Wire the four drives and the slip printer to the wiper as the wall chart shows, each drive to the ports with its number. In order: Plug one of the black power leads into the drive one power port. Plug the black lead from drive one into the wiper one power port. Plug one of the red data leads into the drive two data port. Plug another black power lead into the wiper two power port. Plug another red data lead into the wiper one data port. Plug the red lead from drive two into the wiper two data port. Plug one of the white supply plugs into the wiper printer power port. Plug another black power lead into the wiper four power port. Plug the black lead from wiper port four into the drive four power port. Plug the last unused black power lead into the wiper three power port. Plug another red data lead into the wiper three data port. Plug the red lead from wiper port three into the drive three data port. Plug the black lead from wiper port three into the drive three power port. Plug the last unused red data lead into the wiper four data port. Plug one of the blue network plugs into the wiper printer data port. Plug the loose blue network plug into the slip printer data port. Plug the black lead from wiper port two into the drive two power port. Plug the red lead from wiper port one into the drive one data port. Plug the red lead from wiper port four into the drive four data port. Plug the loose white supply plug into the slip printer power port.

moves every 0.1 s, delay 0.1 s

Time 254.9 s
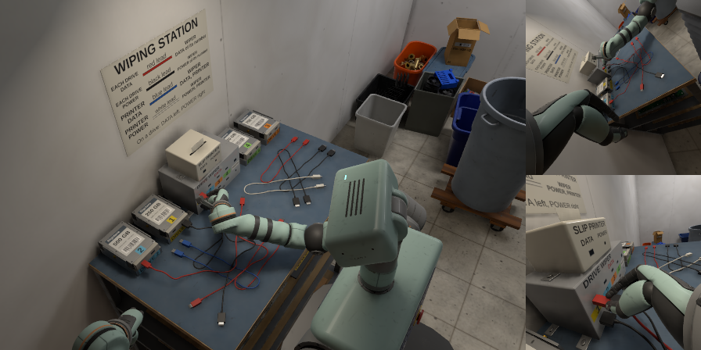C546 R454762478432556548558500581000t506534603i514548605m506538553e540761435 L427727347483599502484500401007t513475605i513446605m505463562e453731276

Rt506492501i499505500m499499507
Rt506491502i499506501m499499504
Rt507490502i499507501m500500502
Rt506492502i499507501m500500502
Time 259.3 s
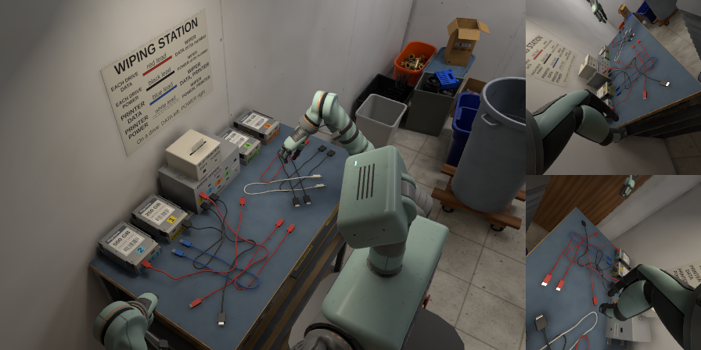C546 R524727492491598515414500448008t513525605i513554605m505536562e592738489 L438727363483599502484500401007t513475605i513446605m505463562e462731289

B500449501
B500444500
B500439500
B501436500
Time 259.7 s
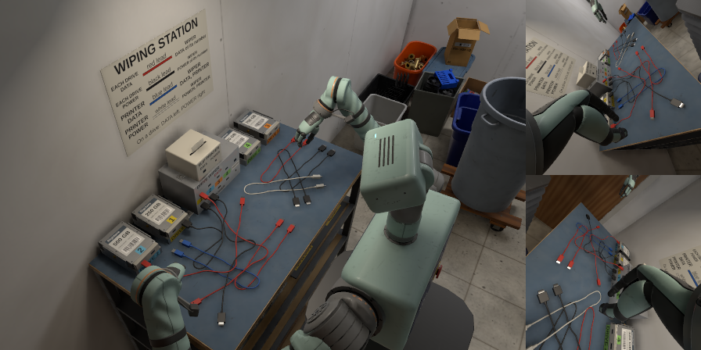C546 R536727509491598515414500448008t513525605i513554605m505536562e605738510 L450727380483599502485500401007t513475605i513446605m505463562e476731309

B501433500
B500431500
B500430501
B500430501
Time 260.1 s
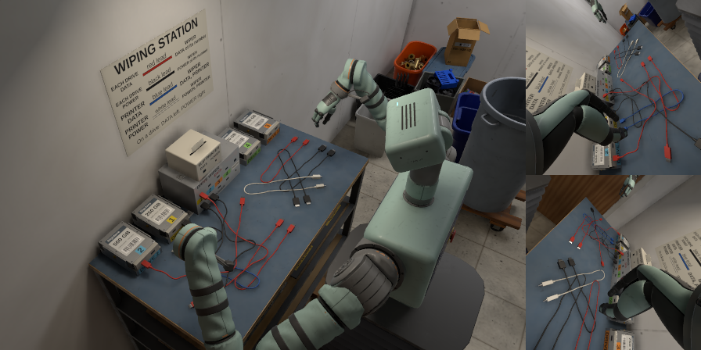C546 R553727535491598515415500448008t513525605i513554605m505536562e622738535 L467727406483599502485499401007t513475605i513446605m505463562e493731334

B500431500
B500432500
B500434500
B500437500
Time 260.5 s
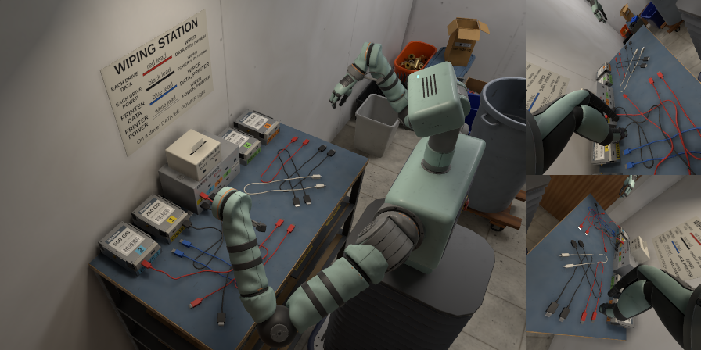C546 R570727561491598515415500448008t513525605i513554605m505536562e638738560 L484727431483598502485499401007t513475605i513446605m505463562e510731360

B500442501
B500446501
B500451500
B501457500
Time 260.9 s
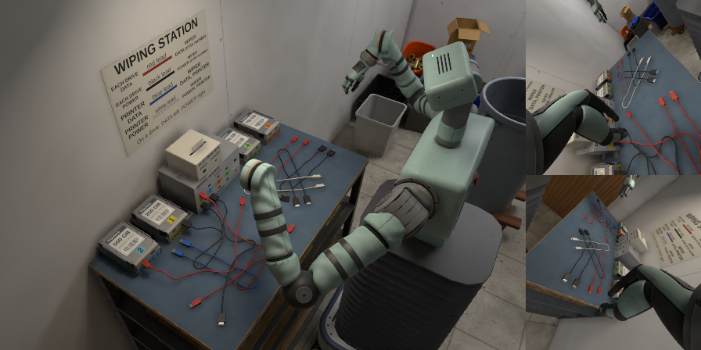C546 R585727583491598515415500448008t513525605i513554605m505536562e652738580 L499726454483598502485499401007t513475605i513446605m505463562e523731380

B501463500
B500470500
B500478500
B500485500
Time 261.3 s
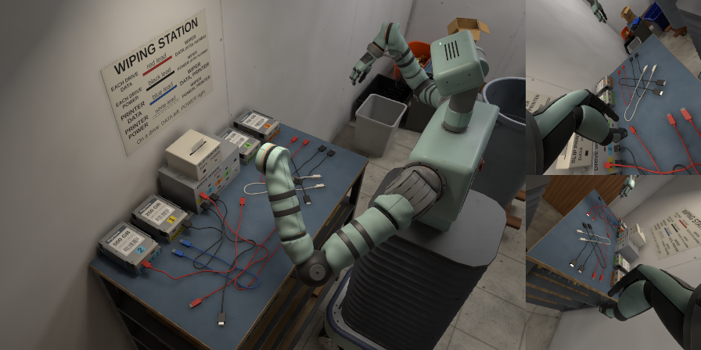C546 R591727593491598515415500448008t513525605i513554605m505536562e659738592 L505726464483598502485499401007t513475605i513446605m505463562e531731391

B500492500
hold
hold
hold
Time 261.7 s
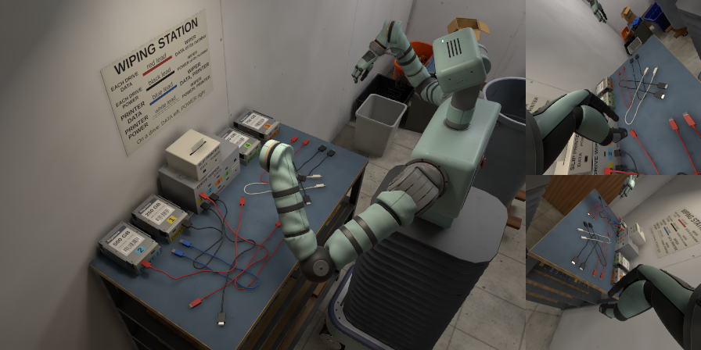C546 R592727594491598515415500448008t513525605i513554605m505536562e660738594 L506727464483599502485499401007t513475605i513446605m505463562e532731393

hold
hold
hold
hold
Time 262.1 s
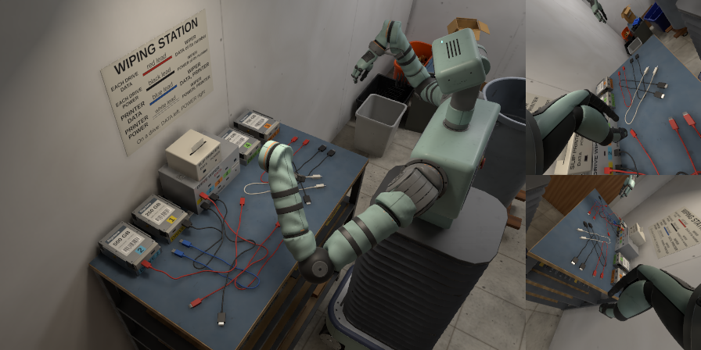C546 R592727594491598515415500448008t513525605i513554605m505536562e660738594 L506727465483598502485499401007t513475605i513446605m505463562e532731393

hold
L500500499500499499500t500501500i500499500
L495507502500494496500t500506500i500494500
L489515505500487493500
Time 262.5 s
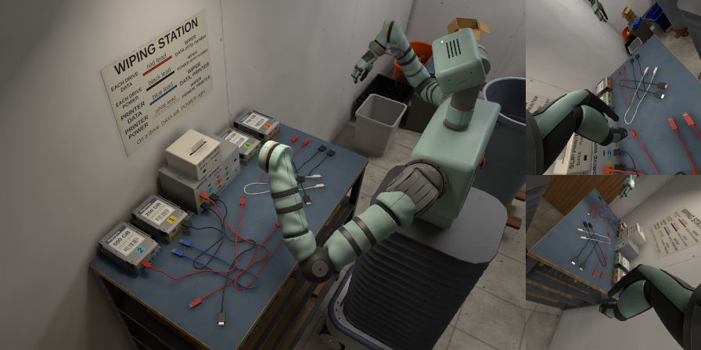C546 R592727594491598515415500448008t513525605i513554605m505536562e660738594 L505728465486599501489500401009t513476605i513445605m505463562e532731393

L485520507500480489500
L484523507501476486500e502513508
L484523506503473485500e504516508
L485522505505472485500e506515505
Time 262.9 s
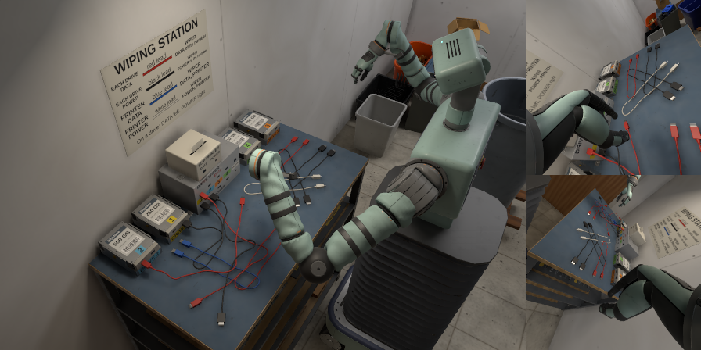C546 R592727594491598515415500448008t513525605i513554605m505536562e660738594 L497740469509600503528500404016t513480605i513440605m505463562e533737396

L486520505506471485500e508516504
L486520504508471486500e510518504
L487520504510471487500e513521504
L488520503511471488500e516524505
